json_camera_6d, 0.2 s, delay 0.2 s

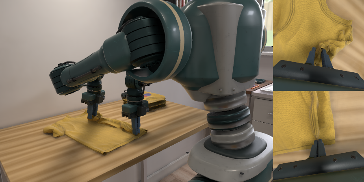R -1 164 879, 3 97 23, 68 -19 71, 2. L -212 116 1026, -14 94 32, 51 -21 84, 22. Base. Camera 1186, -2 -97 -23
{"right": {"position": [-0.001, 0.164, 0.879], "rotation": [-0.732, -0.139, 0.667, 0.681, -0.187, 0.708], "gripper": 0.002}, "left": {"position": [-0.212, 0.116, 1.026], "rotation": [-0.852, -0.275, 0.446, 0.506, -0.211, 0.837], "gripper": 0.022}, "base": [0.000, 0.000, 0.000]}

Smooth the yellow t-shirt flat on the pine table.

{"right": {"position": [-0.001, 0.164, 0.879], "rotation": [-0.732, -0.139, 0.667, 0.681, -0.187, 0.708], "gripper": 0.004}, "left": {"position": [-0.216, 0.098, 1.018], "rotation": [-0.852, -0.274, 0.446, 0.506, -0.211, 0.836], "gripper": 0.022}, "base": [0.000, 0.000, 0.000]}
